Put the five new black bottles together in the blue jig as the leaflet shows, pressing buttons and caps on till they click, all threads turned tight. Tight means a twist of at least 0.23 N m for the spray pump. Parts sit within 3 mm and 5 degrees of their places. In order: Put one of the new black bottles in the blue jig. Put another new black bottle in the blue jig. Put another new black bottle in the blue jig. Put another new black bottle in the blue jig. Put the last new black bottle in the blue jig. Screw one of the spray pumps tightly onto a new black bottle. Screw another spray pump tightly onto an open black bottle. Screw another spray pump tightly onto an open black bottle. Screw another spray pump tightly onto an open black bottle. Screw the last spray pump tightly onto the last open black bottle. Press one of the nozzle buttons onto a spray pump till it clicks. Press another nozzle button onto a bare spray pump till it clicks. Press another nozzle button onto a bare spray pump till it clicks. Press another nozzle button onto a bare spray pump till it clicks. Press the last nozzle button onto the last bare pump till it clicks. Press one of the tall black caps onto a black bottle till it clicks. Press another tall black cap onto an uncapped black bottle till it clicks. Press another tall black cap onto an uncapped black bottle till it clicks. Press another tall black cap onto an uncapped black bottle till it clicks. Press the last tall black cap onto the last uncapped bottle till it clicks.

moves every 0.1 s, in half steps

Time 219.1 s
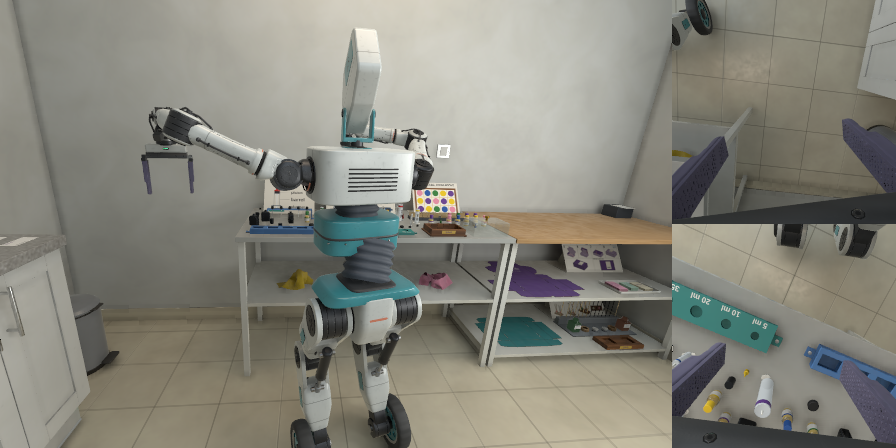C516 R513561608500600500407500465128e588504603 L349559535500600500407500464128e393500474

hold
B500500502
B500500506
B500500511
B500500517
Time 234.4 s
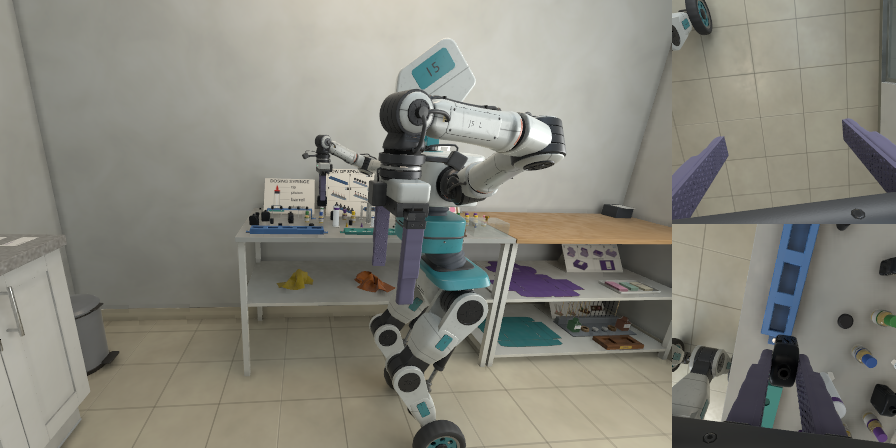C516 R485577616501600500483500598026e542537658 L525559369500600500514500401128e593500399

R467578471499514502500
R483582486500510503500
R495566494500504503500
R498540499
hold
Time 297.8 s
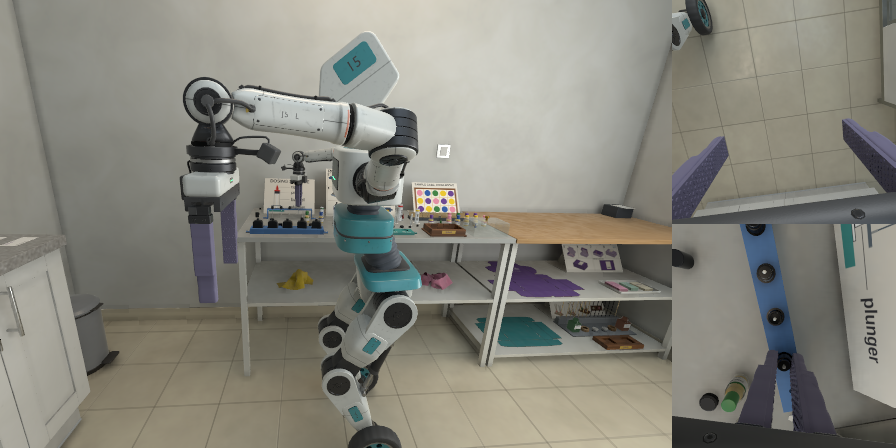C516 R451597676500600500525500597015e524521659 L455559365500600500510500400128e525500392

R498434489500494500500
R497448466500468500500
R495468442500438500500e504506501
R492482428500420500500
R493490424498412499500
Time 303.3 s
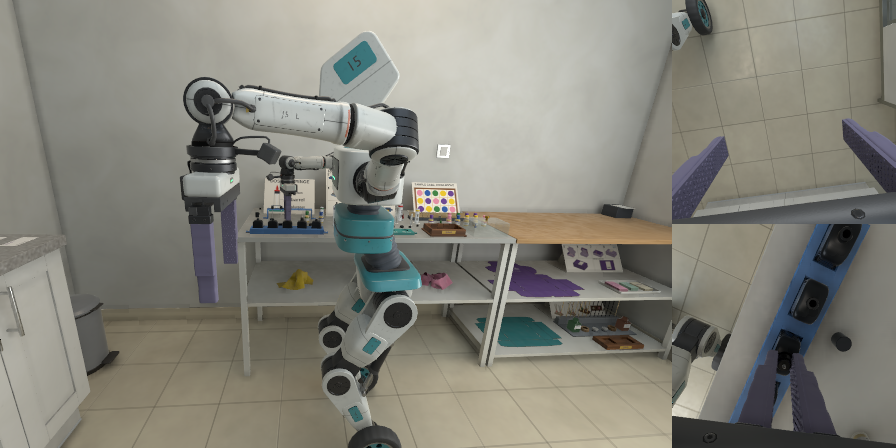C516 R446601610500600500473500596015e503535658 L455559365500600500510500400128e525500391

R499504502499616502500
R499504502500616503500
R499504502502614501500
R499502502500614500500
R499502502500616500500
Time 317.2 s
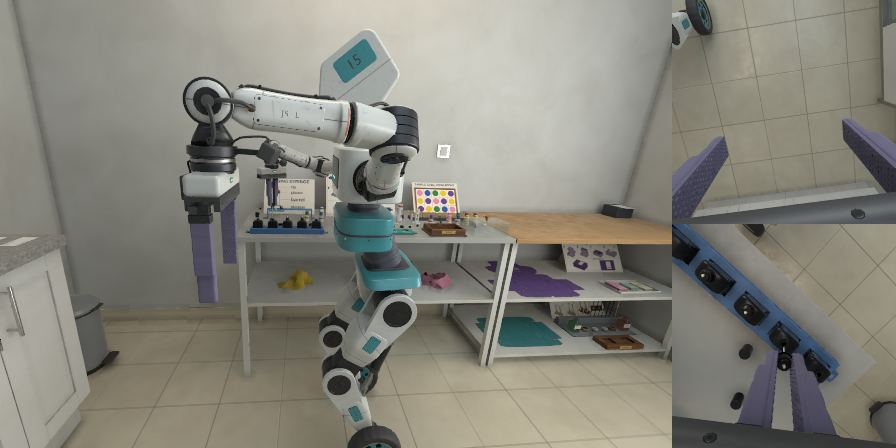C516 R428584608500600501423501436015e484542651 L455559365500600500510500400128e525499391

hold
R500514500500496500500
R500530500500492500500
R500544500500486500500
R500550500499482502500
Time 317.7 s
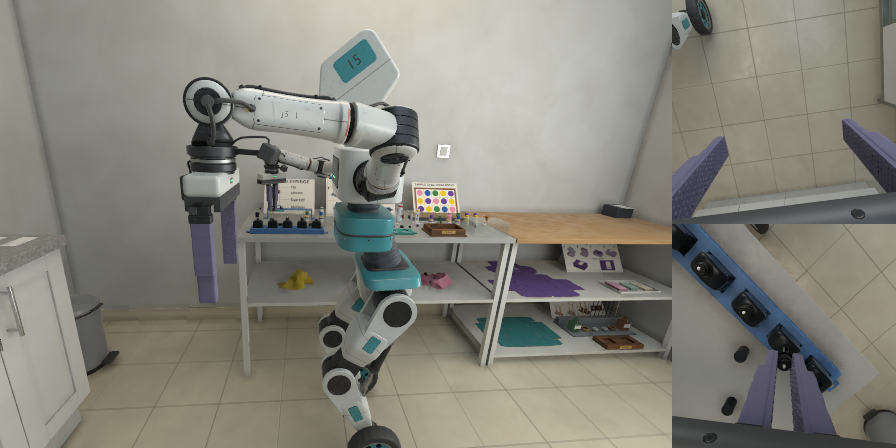C516 R428591608500600500428500430015e485543651 L455559365500600500510500400128e525500391

R500550500499484502500
R500544500500484500500
R500530500500480500500
R500516500500470500500
R500506500500442500500
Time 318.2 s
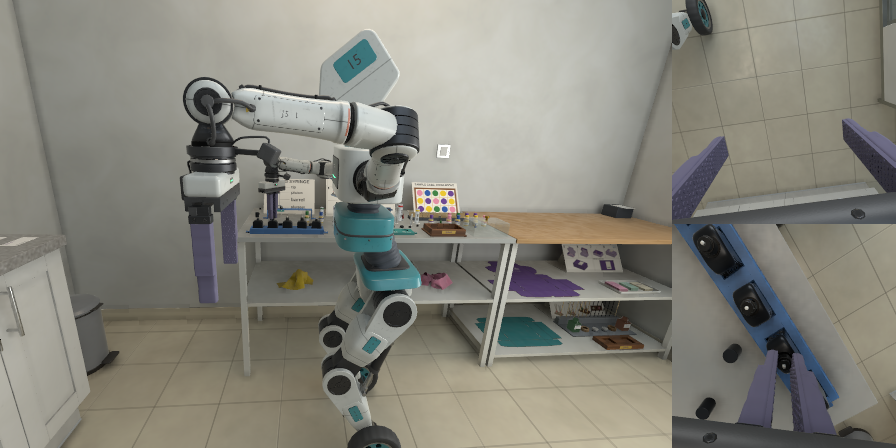C516 R428599608500600500443500418015e488544652 L455559365500600500510500400128e525499391

R500506500500416500500
R500502500500406500500
R500500500500406500500
R500500500501408498500
R500502500501416498500
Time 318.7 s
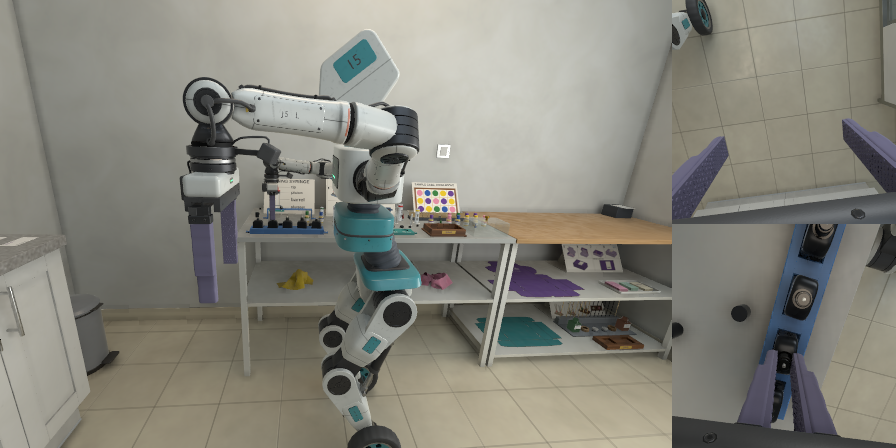C516 R428600608500600500530500405016e488544652 L455559365500600500510500400128e525500391

R500504500500448500500
R500506500500486500500
R502508501500522500500
R502508501500554500500
R502508501500584500500
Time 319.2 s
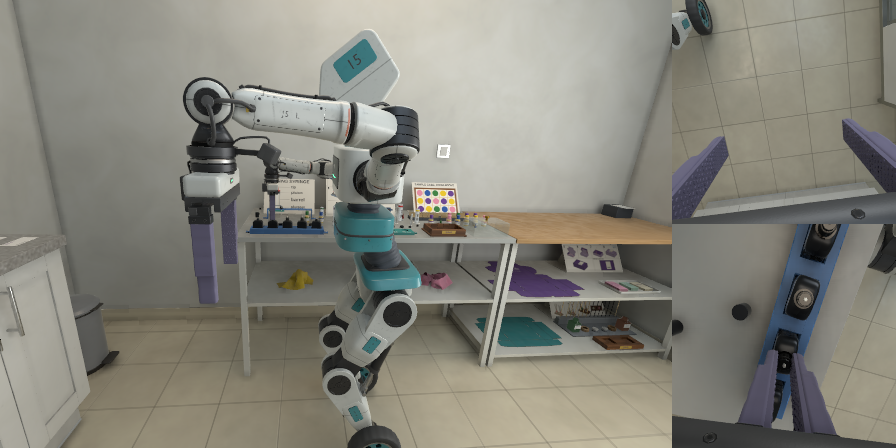C516 R428600608500600500516500401015e488544652 L455559365500600500510500400128e525499391

R502508501501604498500
R502508501501612498500
R502506501500614500500
R502506501500616500500
R502506501500616500500
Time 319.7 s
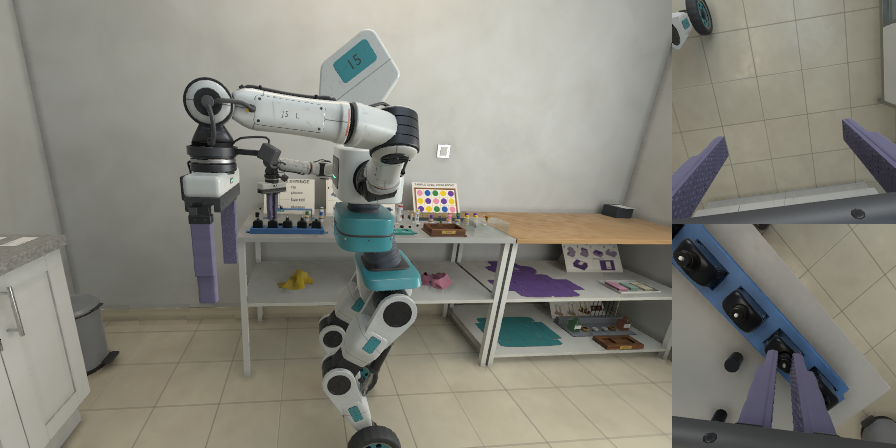C516 R428600608500600500422500437015e488545652 L455559365500600500510500400128e525500391

R502506501500614500500
R502506501500614500500e505498503
R503506500500616500500
R501506498500616500500
R500506500500614500500
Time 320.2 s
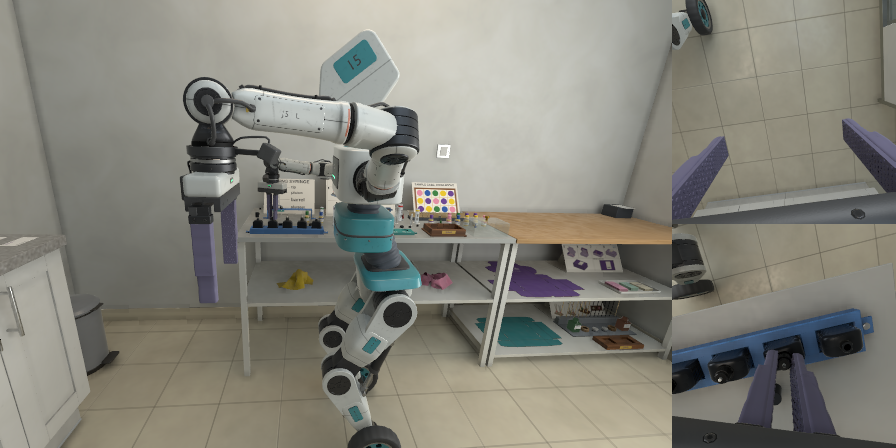C516 R428600608500600500408500538015e488545652 L455559365500600500510500400128e525500391

R500506500500614500500
R500506500500614500500
R500506500500614500500
R500506500502616501500
R500506500503616500500
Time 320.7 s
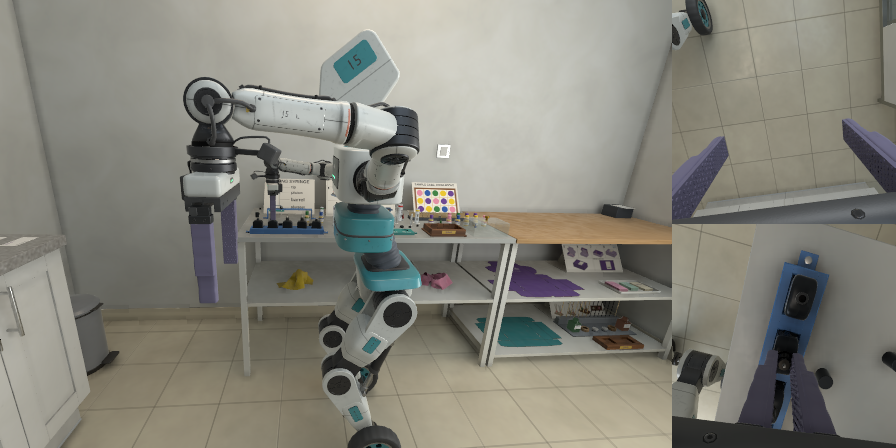C516 R428601608500600500489500599015e488546652 L455559365500600500510500400128e525500391

R498506499500614500500
R500504500500614500500
R499504502500616500500e502500501
R499504502501616498500
R499504502501616498500
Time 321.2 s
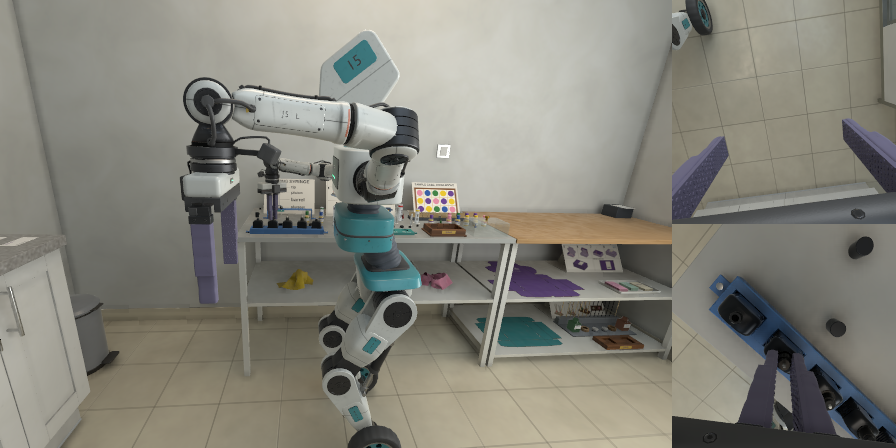C516 R428601608500600500582500557015e488547652 L455559365500600500510500400128e525500391

R499504502502614501500
R499504502502614501500
R499504502501616498500
R499504502501616498500
R502504501500606500500
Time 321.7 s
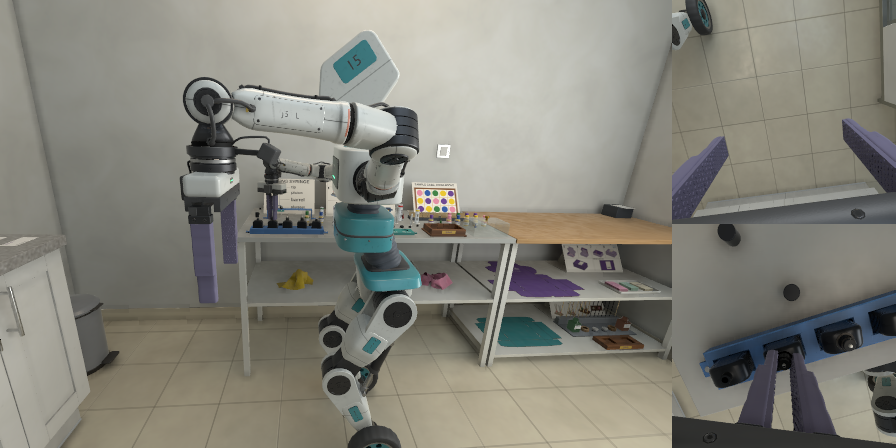C516 R428601608500600500590500456015e487548651 L455559365500600500510500400128e525500391

R502504501500566500500
R502504501500526500500
hold
hold
R502504501501502498510
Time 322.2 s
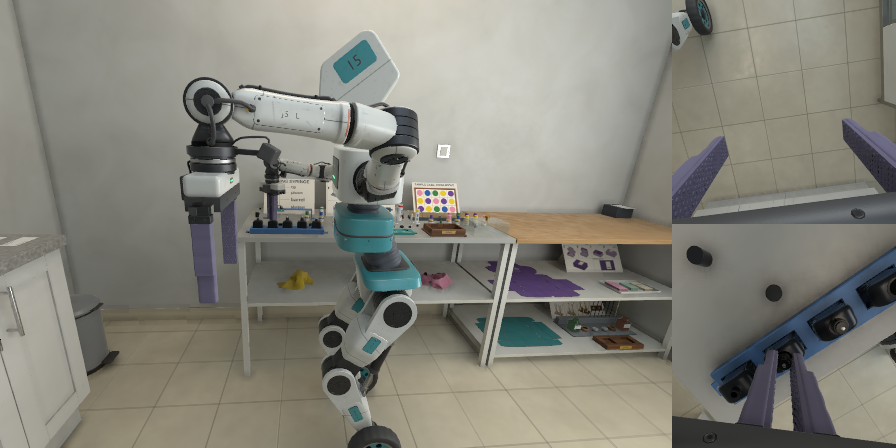C516 R428601608499600500580501439015e488548651 L455559365500600500510500400128e525500391

hold
hold
hold
hold
hold
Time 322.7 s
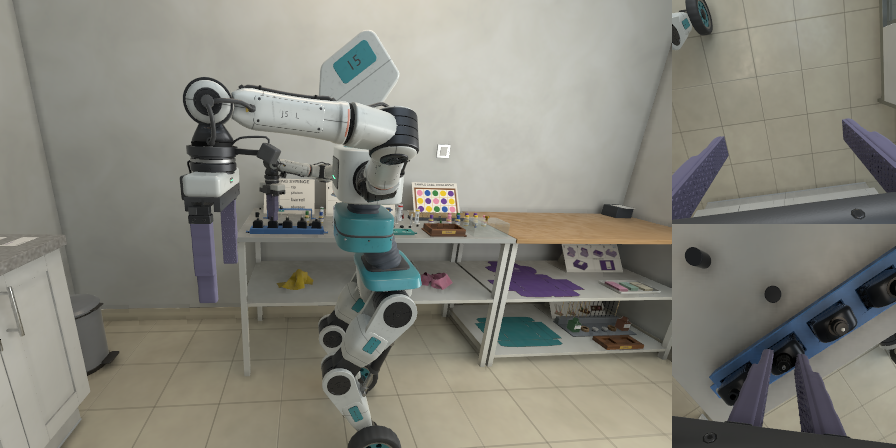C516 R428601608500600501579500439025e487549651 L455559365500600500510500400128e525500391

R498500499500492500500
R498498499498454499500
R500496500498412499500
R502498501500394500500
R500500500499390502500
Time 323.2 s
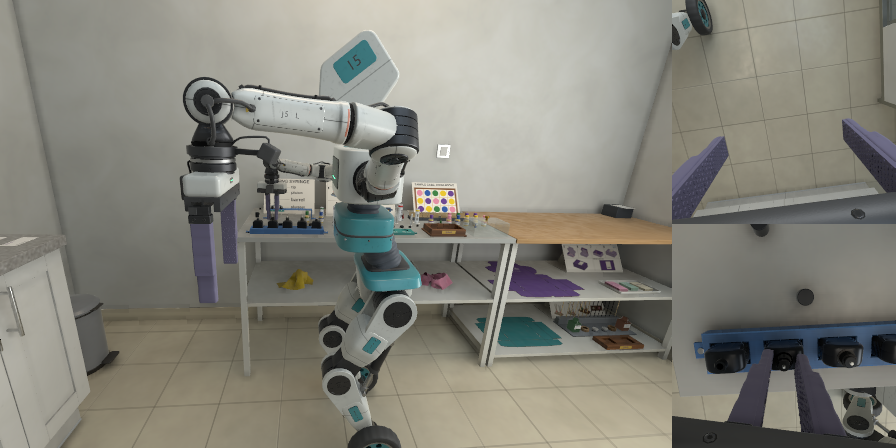C516 R428601608500600500600500501025e487548651 L455559365500600500510500400128e525500391

R500500500499390502500
R500500500500390500500
R500500500500390500500
R500500500500390500500
R502500501500390500500e502488504
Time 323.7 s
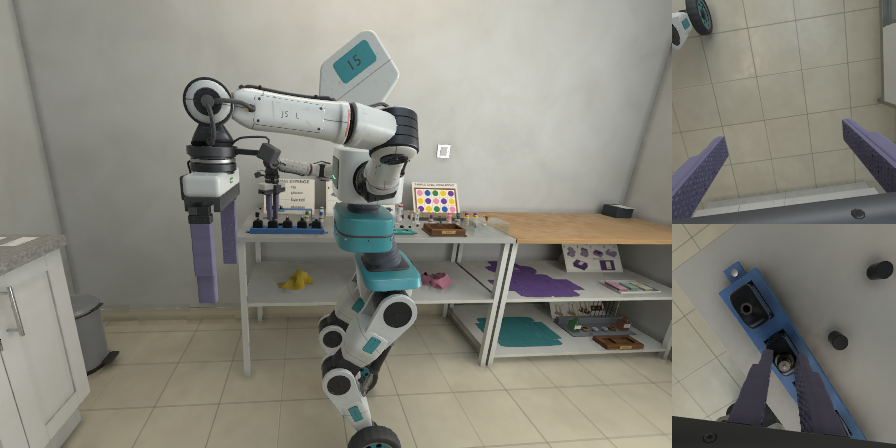C516 R428601608500600500549500587025e488547652 L455559365500600500510500400128e525500391

R502500501500390500500
R500498500500390500500
R500500500500390500500
R500500500500390500500
R500500500500390500500
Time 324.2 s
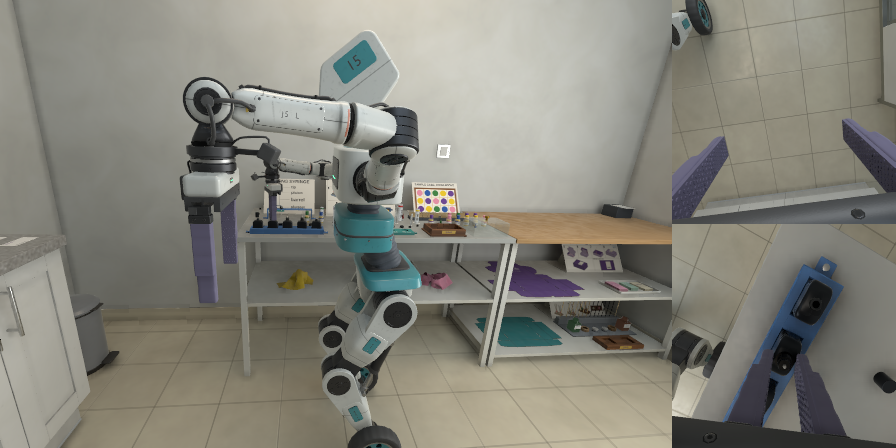C516 R428601608500600501449499586025e488546652 L455559365500600500510500400128e525500391

R499500502498388499500
R499500502498388499500
R500500500500390500500
R500500500500390500500
R500500500500390500500
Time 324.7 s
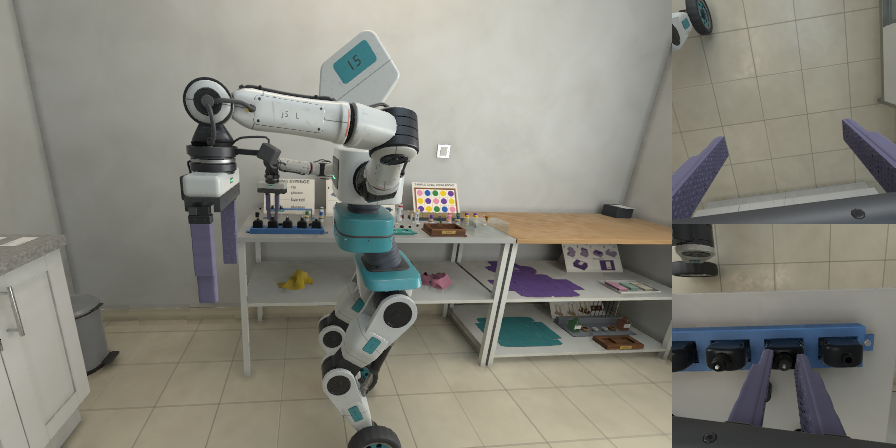C516 R428601608500600500400500497025e488545652 L455559365500600500510500400128e525500391

R500500500500398500475
R500500500500436500500
hold
hold
hold
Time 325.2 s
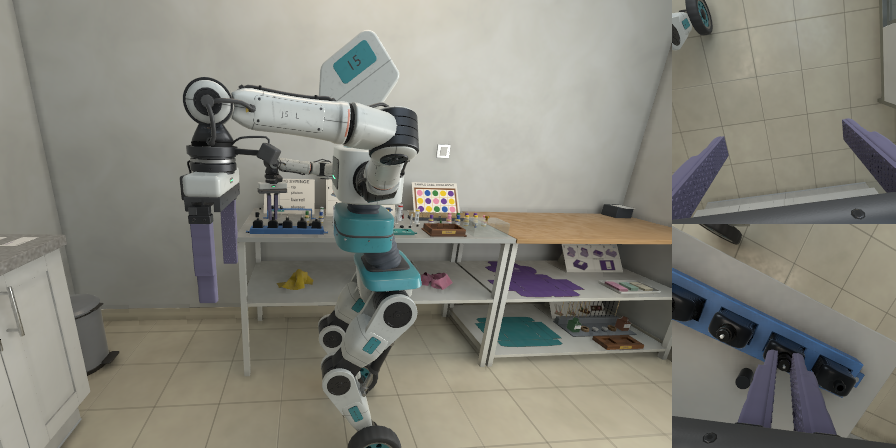C516 R428601608500600500408500460015e488545652 L455559365500600500510500400128e525500391

hold
R498500499500502500500
R500504500500516500500
R500506500500534500500
R500506500500568500500
R500506500500598500500
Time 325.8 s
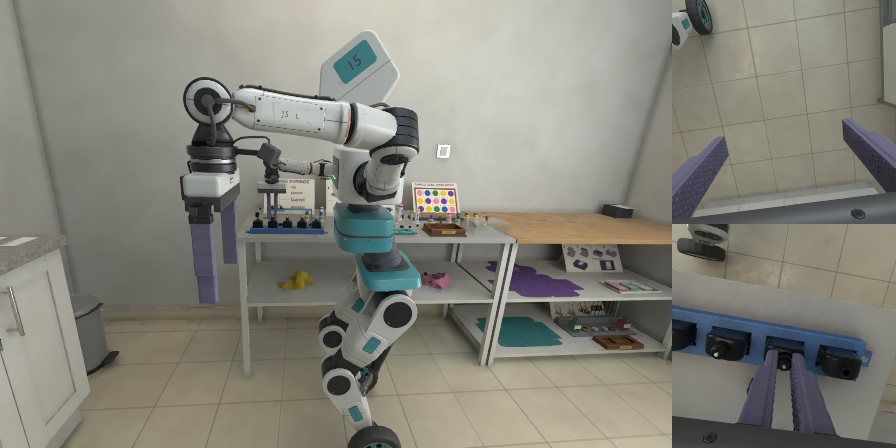C516 R428601608500600500400500497015e488545652 L455559365500600500510500400128e525500391

R500506500500610500500
R500506500500612500500
R500506500500612500500
R500506500500614500500
R500506500502614501500
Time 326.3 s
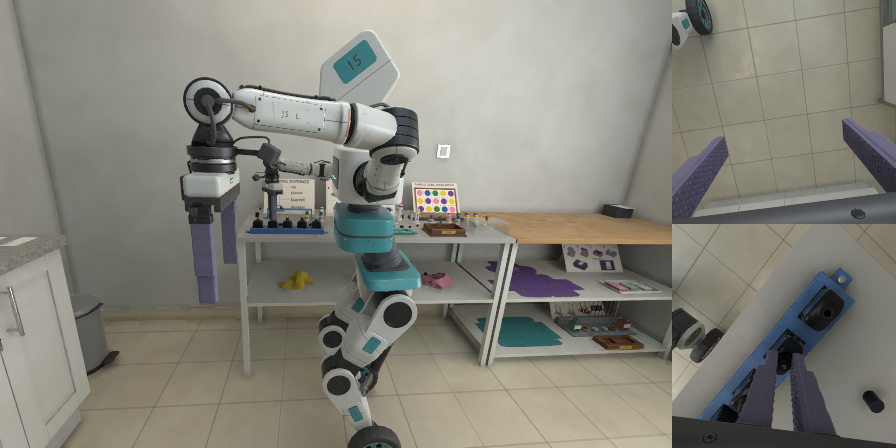C516 R428601608501600500449500586015e488546652 L455559365500600500510500400128e525500391

R500504500502612501500
R500504500500612500500e503496502
R500504500500614500500
R500504500502614501500
R500504500502612501500
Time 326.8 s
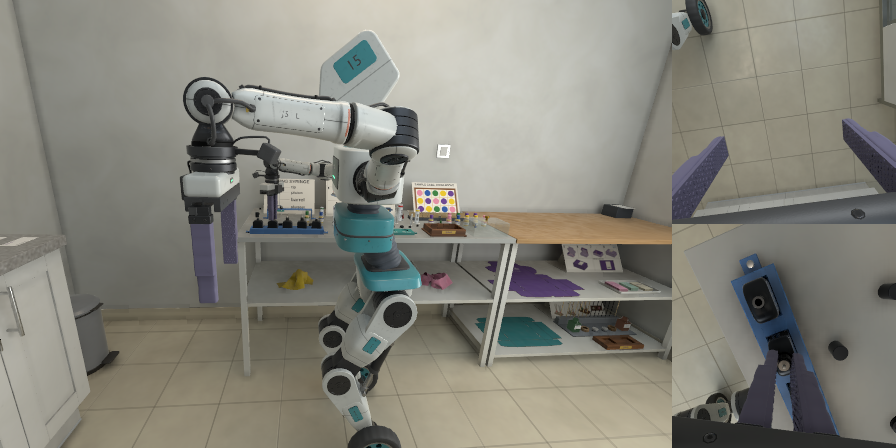C516 R428601608500600500551500586015e488546652 L455559365500600500510500400128e525500391

R500504500500612500500
R500504500500612500500
R500504500501612498500
R500504500501612498500
R500504500500614500500
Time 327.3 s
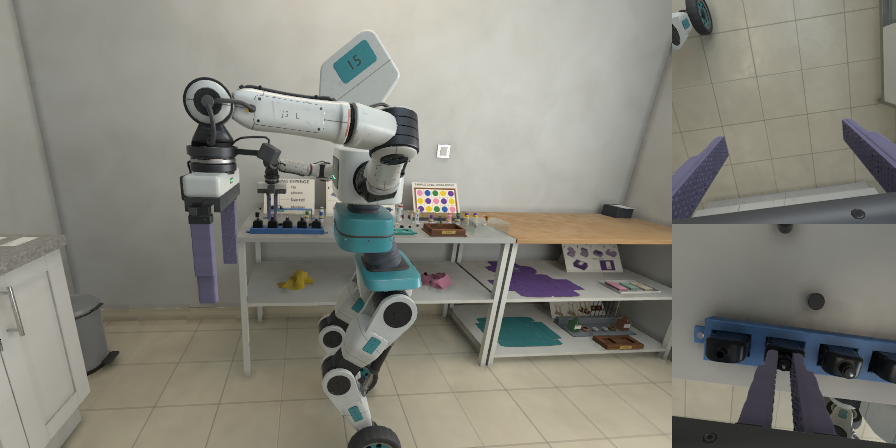C516 R428601608500600500600500498015e488548652 L455559365500600500510500400128e525500391

R502504501500610500500
R499504502500588500500
R500504500501562498500
R500504500500536500500
R499504502500514500500
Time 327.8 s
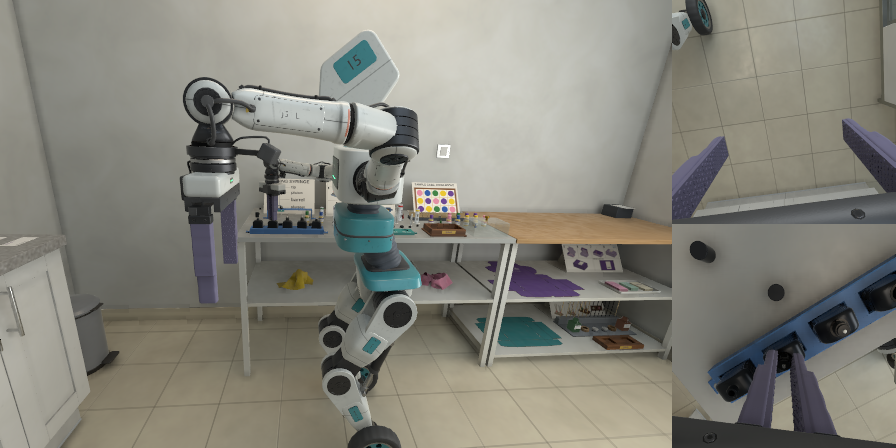C516 R428601608500600500582500443015e488548651 L455559365500600500510500400128e525500391

hold
hold
R500500500500500500500
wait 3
R500500500500502500517
hold
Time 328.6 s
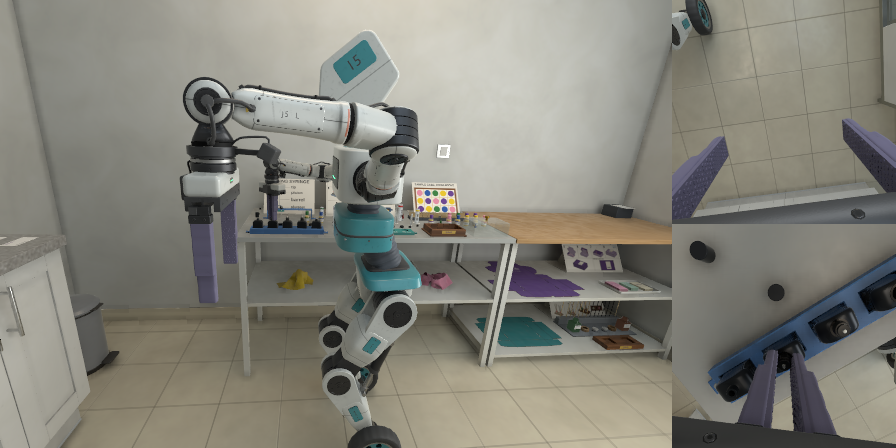C516 R428601608500600500582500443015e487548651 L455559365500600500510500400128e525500391

hold
hold
hold
hold
hold
R500482500500502500500
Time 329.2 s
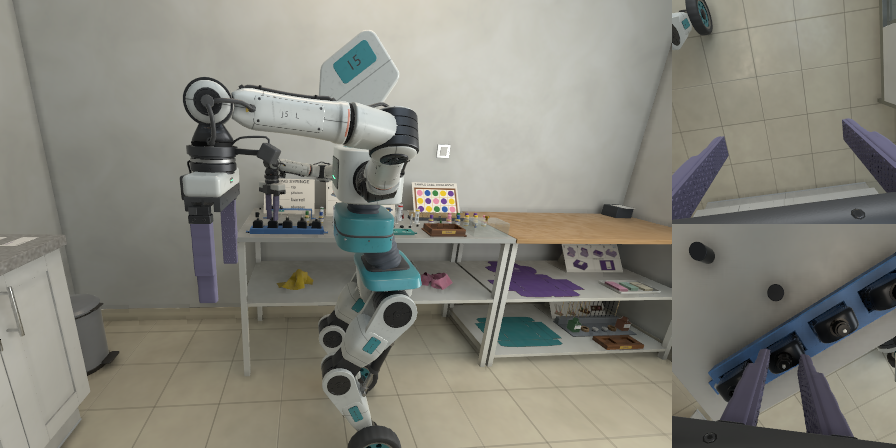C516 R428601608500600500582500442032e488548651 L455559365500600500510500400128e525500391

R500460503
R499454522500484500500
R501462547500462500500
R500474572500440500500
R500484589500422500500
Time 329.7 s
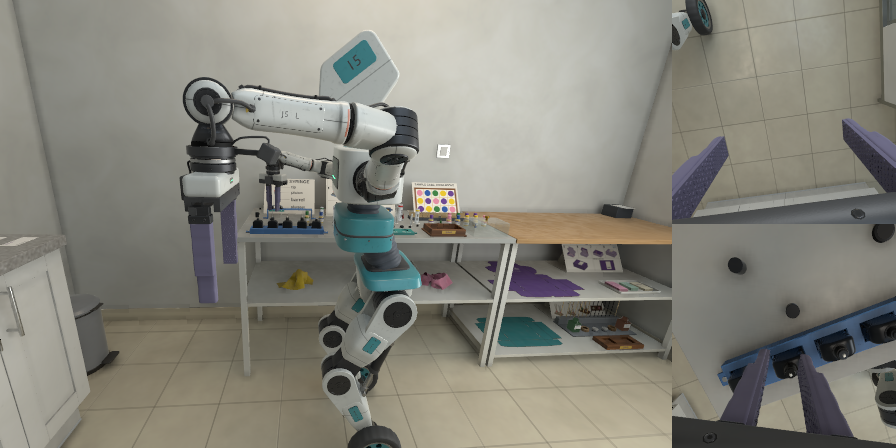C516 R428591617500600500594500466032e491543654 L455559365500600500510500400128e525500391

R501492594501412498500
R500494596500408500500
R500496596500408500500
R499498598502408501500
R499500598502408501500
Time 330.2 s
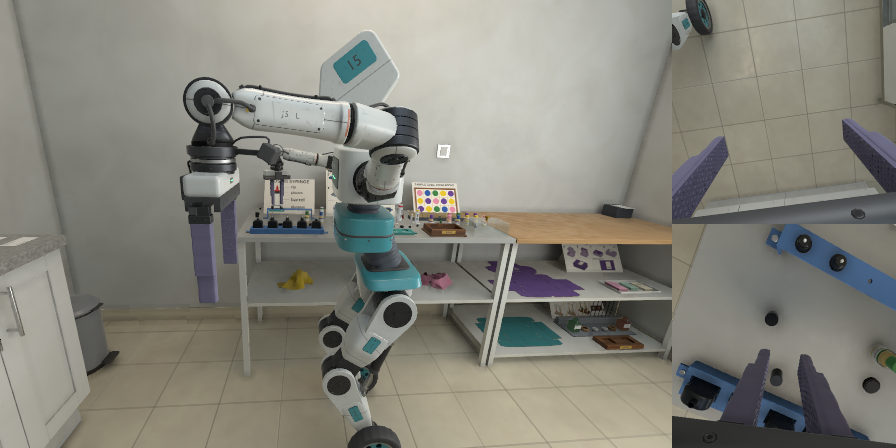C516 R428590644500600499588500548032e500536657 L455559365500600500510500400128e525500391

R499500598502408501500
R500500596502408501500
R500500593502412501500
R501500577502434501500
R501500557502460501500
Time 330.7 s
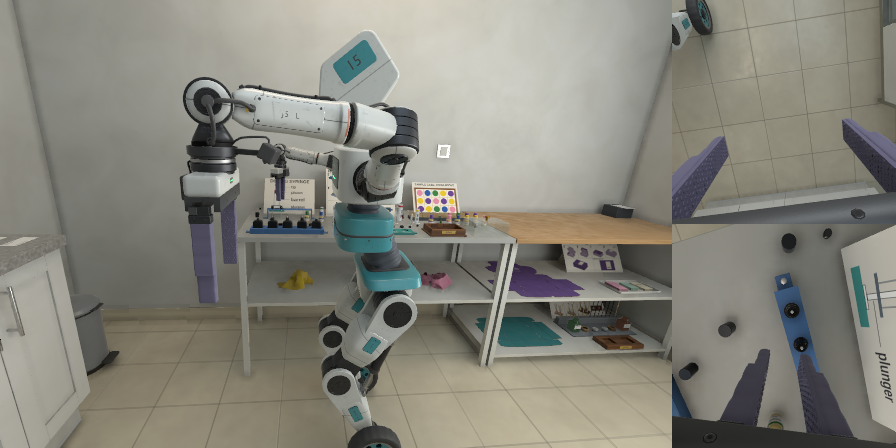C516 R427590669500600499527501596032e501535658 L455559365500600500510500400128e525500391

R499500532503482500500
R499500509501494498500
hold
R500500500
hold
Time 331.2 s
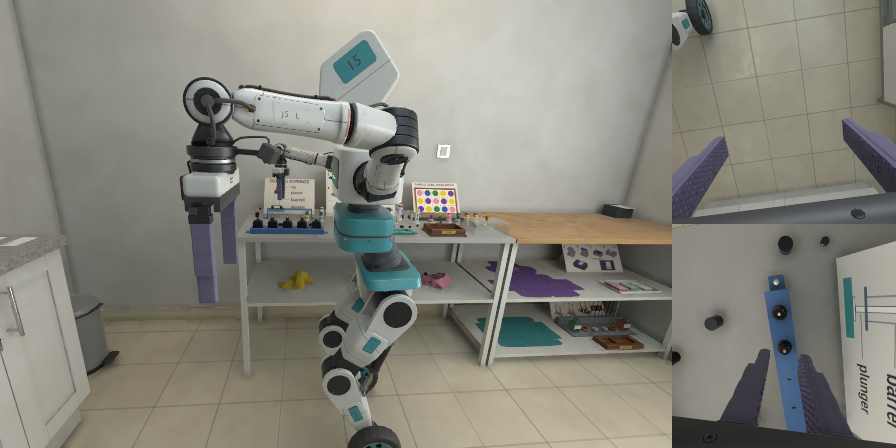C516 R427590673500600500519500598032e499536657 L455559365500600500510500400128e525500391

R500516500
R499534502502500501500
R500544503
R500544500
R500538500
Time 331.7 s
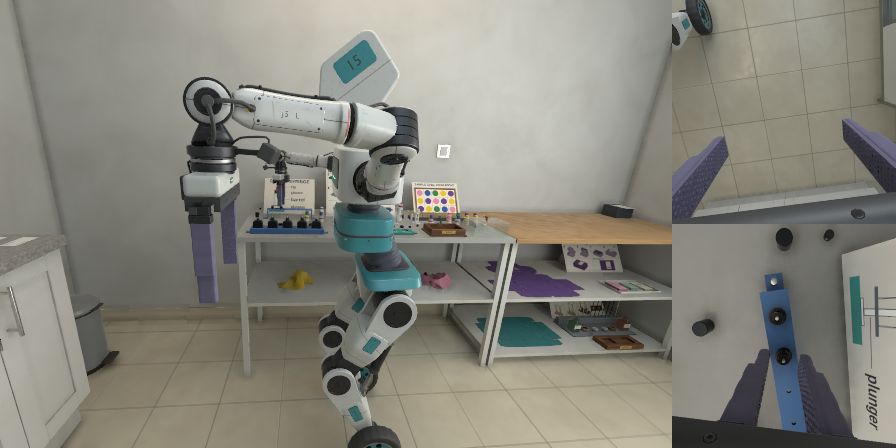C516 R427599673500600501519499598032e501536658 L455559365500600500510500400128e525500391

R500530500
R500516500
hold
hold
R500500500500500500468
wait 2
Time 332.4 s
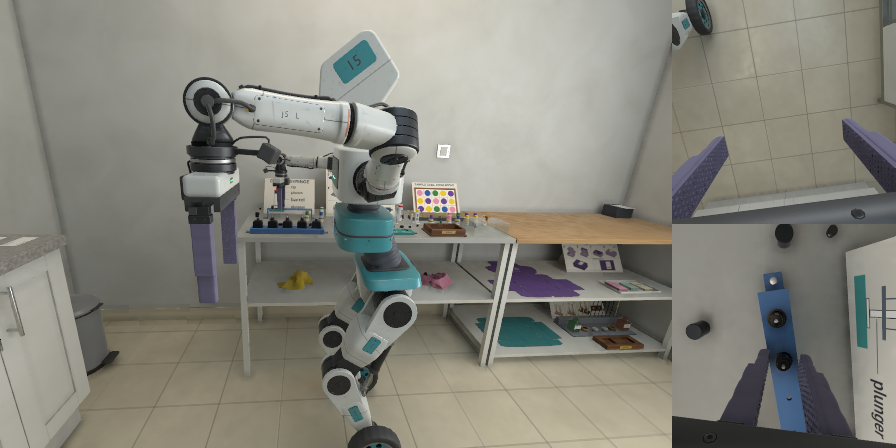C516 R427602673500600500519500598032e501537658 L455559365500600500510500400128e525500391

hold
hold
hold
R500498500
R500476500
R500448500
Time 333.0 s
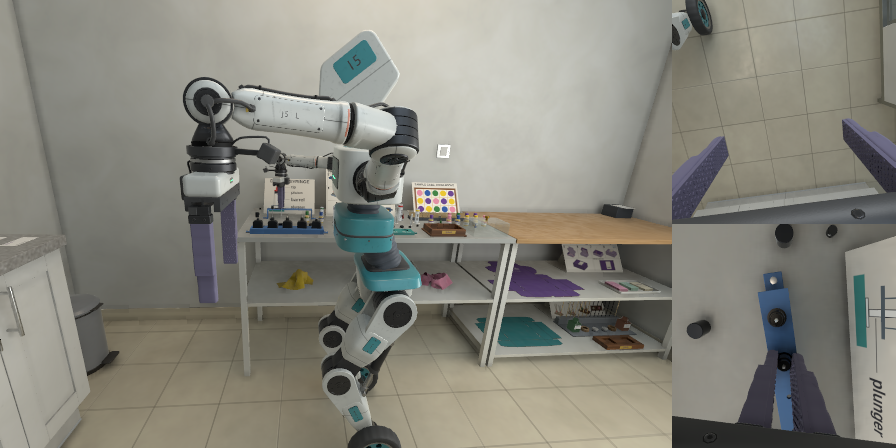C516 R427600673500600500519500598015e501536658 L455559365500600500510500400128e525500391

R499432494500498500500
R498432486500494500500
R491448461500466500500
R482466433498432499500
R478482418498412499500
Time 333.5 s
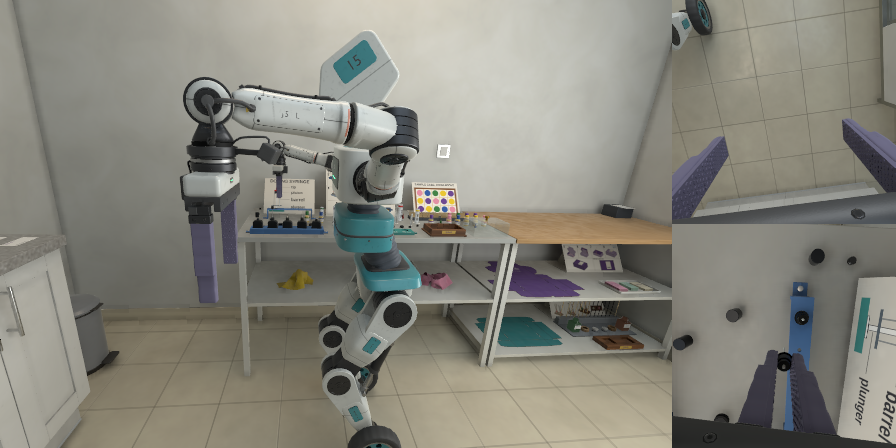C516 R425585665499600501492499600015e498537657 L455559365500600500510500400128e525500391

R477492412498404499500
R476496409500402500500
R476498409500402500500
R476498409498402499500
R476500409498402499500e458506482
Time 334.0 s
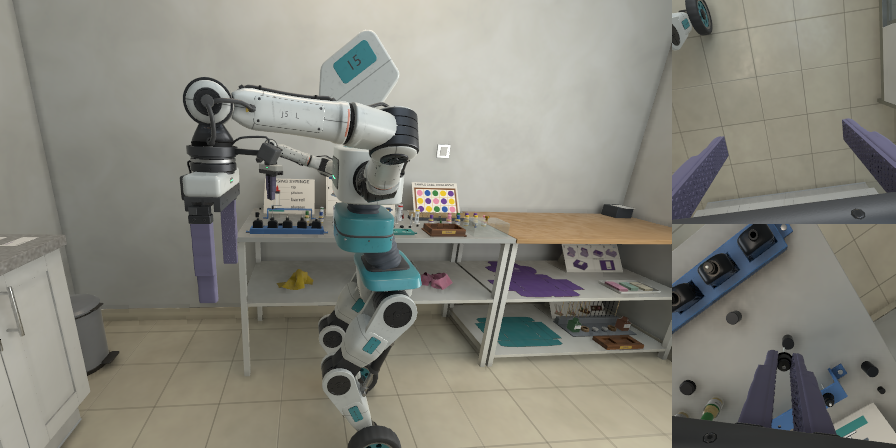C516 R419584640500600501415499553015e489542653 L455559365500600500510500400128e525500391

R476500409498402499500e458496482
R476500409500402500500e460496481
R476500409500402500500e455490477
R477500412498404499500e458486477
R480500424498426499500e462490478
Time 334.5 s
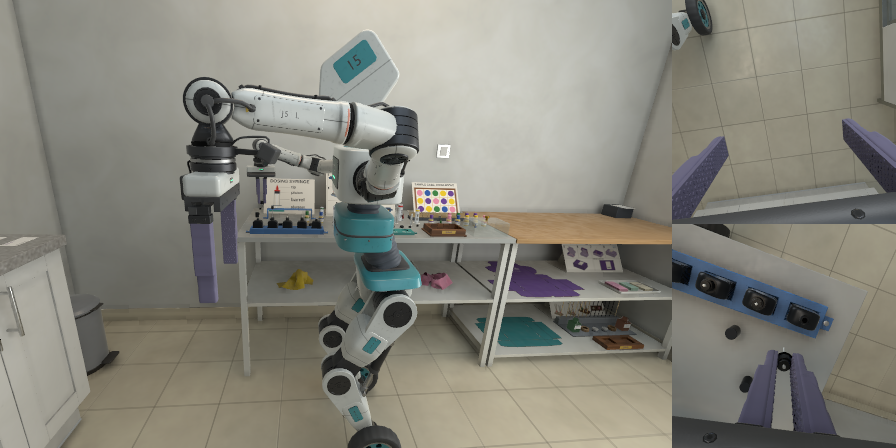C516 R413583615500600501407500462015e476540647 L455559365500600500510500400128e525500391

R484500440499454502500e470494481
R490500466499478502500e484496488
R497500488498492499500e495498497
Re498500499
hold
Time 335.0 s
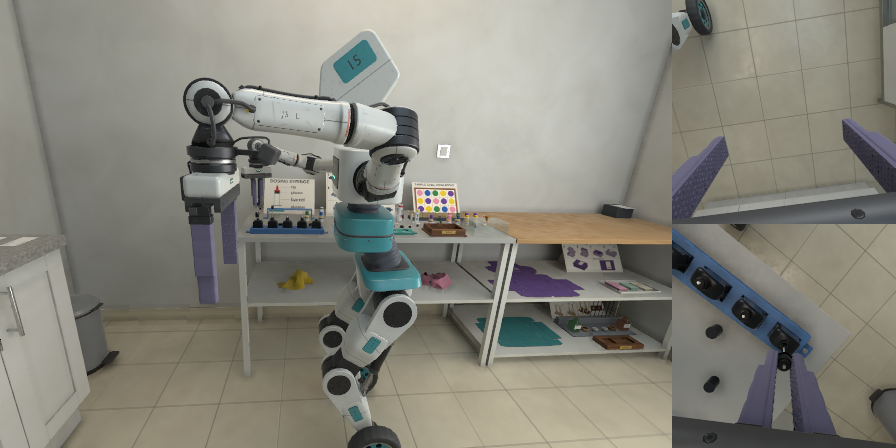C516 R411584606500600500418500442015e472539644 L455559365500600500510500400128e525500391

hold
R500512500500498500500
R500526500500494500500
R500540500500490500500
R500548500500486503500
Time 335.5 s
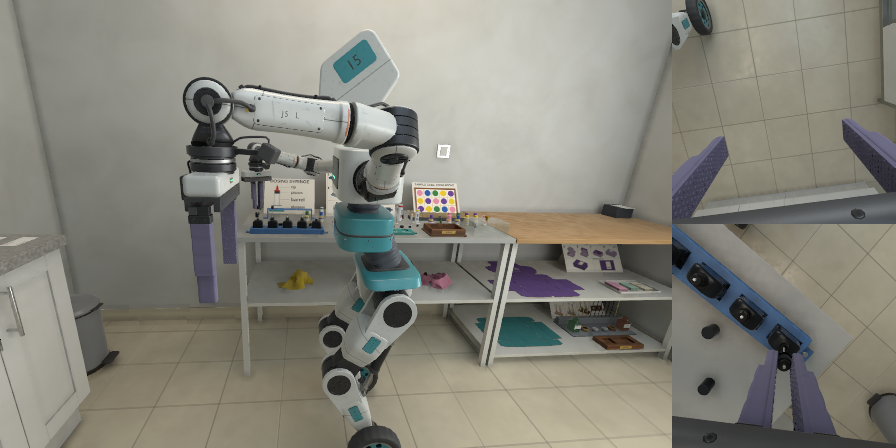C516 R411589606500600500421500439015e473540644 L455559365500600500510500400128e525500391

R500550500500486503500
R500546500500488500500
R500534500500482500500
R500518500500472500500
R500506500500448500500
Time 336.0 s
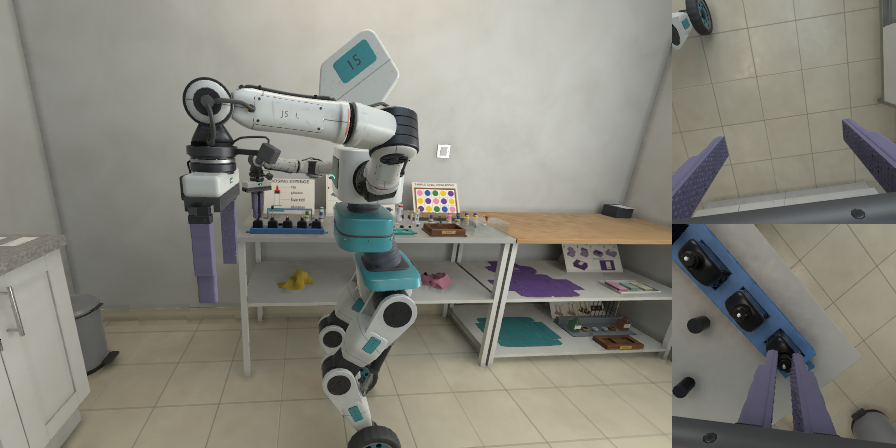C516 R411599606500600500433500426015e474543645 L455559365500600500510500400128e525500391

R500504500500420500500
R500504500500406500500
R500502500500406500500
R499500502500410500500
R499502502500418500500
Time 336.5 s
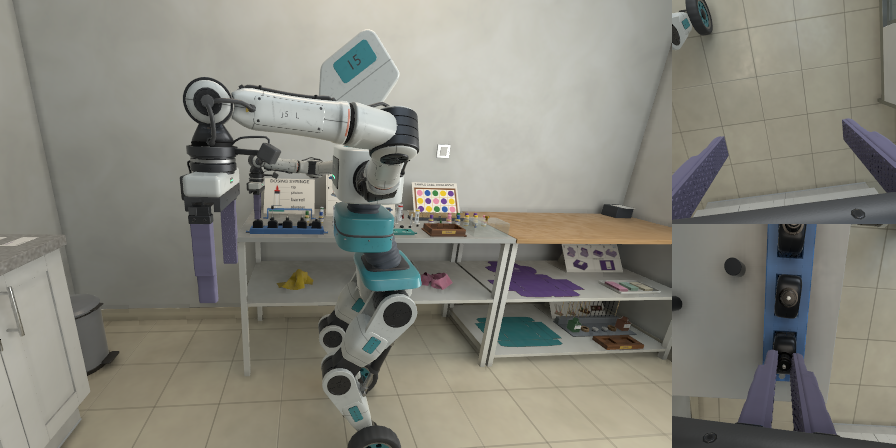C516 R411600606500600500510500400015e475543645 L455559365500600500510500400128e525500391

R500504500502446501500
R500506500
R500504500500518500500
R499504502500550500500
R500504500500580500500
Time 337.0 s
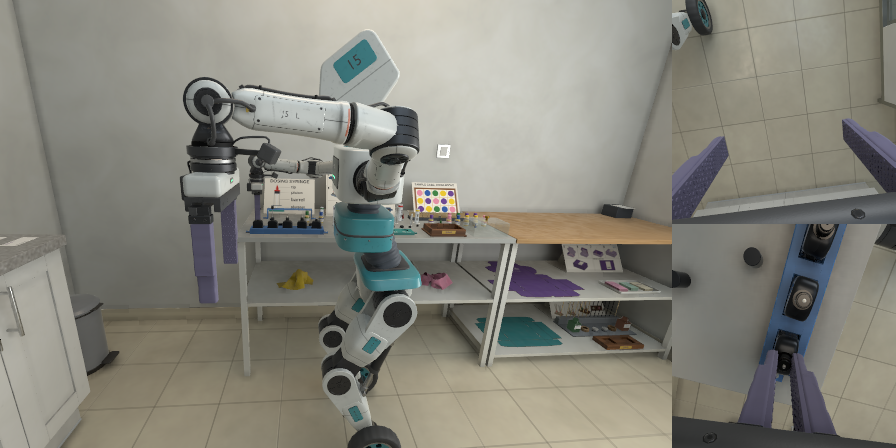C516 R411600606499600500516500401015e475543645 L455559365500600500510500400128e525500391

R500504500500602500500
R500504500500612500500e502500501
R500504500500614500500
R500502500500614500500
R500502500500614500500
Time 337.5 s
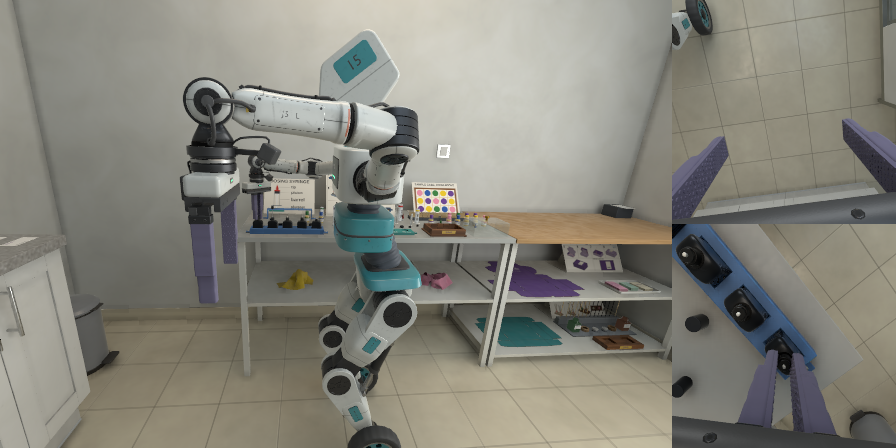C516 R411600606500600500425500434015e474544645 L455559365500600500510500400128e525500391

R500502500500614500500
R500502500499612502500
R500502500499612502500
R500502500500612500500
R500502500500612500500
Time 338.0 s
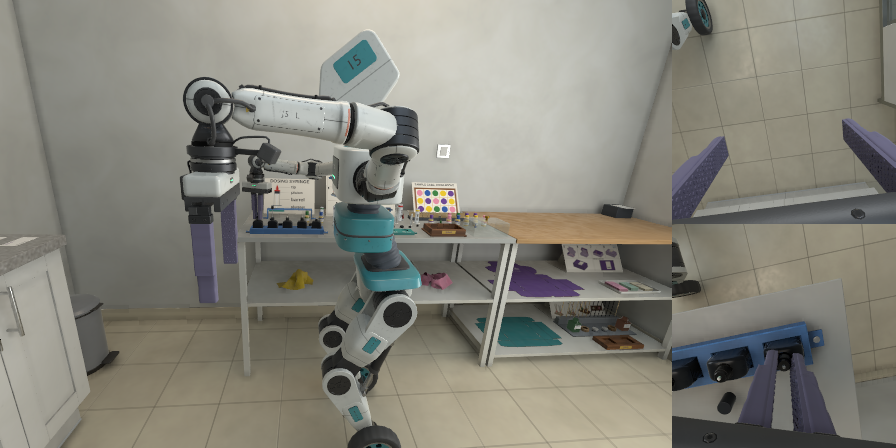C516 R411601606500600500406500535015e474545645 L455559365500600500510500400128e525500391

R500502500500612500500
R500502500500612500500e503500502
R500502500500612500500
R499502502500612500500
R499502502500614500500
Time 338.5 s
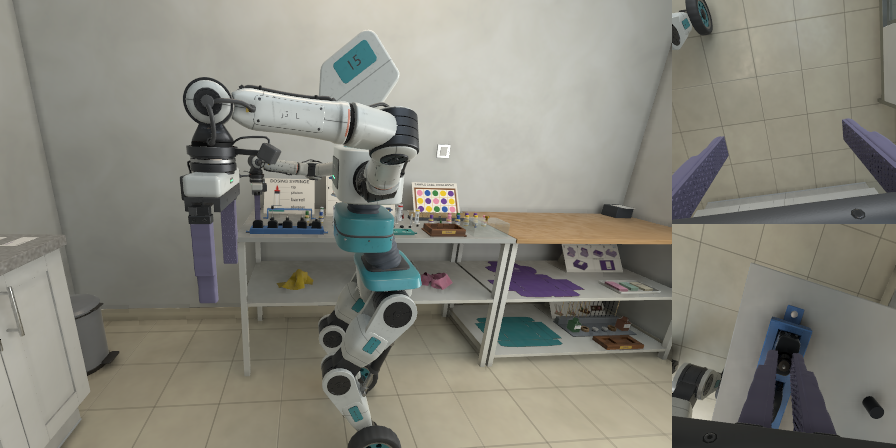C516 R411601606500600500486500599015e474546644 L455559365500600500510500400128e525500391

R499502502502614501500
R499502502502612501500
R499502502502612501500
R499500502500612500500
R499500502500612500500
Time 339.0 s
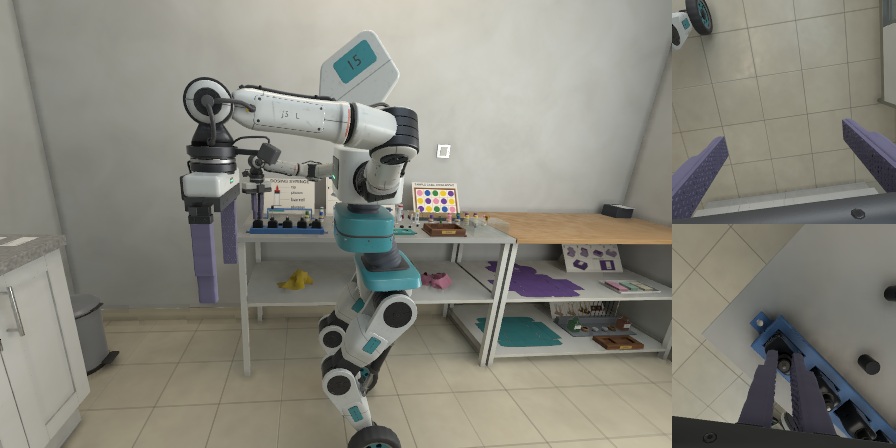C516 R411601606500600500580500560015e474547644 L455559365500600500510500400128e525500391

R499500502502612501500
R499500502502612501500e500500500
R499500502500612500500
R500500503500612500500
R500500503503610500500
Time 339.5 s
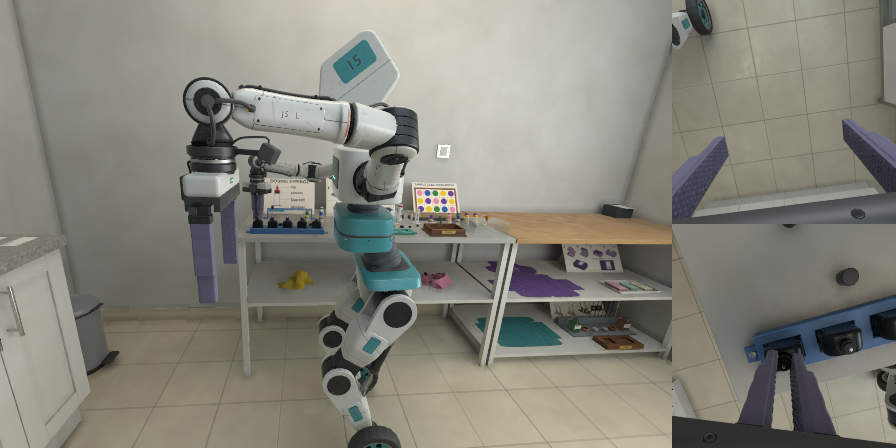C516 R411601606499600499591500458015e475548644 L455559365500600500510500400128e525500391

R500500500503574500500
R499500502500528500500
R500500503500506500500
hold
hold
